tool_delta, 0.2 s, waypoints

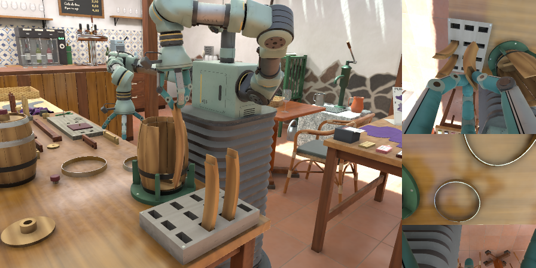R -315 395 1251, 1 100 0, -18 0 98, 142, tips 0 -108 127, 96 55 129, -95 55 129. L -56 165 800, 11 99 -3, -97 12 22, 4, tips 0 14 147, 5 -6 144, -5 -5 144. Base. Camera 545, 1 30 95, 100 -3 0

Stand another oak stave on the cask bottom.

R500500500t500499499i500500500m499500499 L450528497500506550508t500477487i481514484m520514484
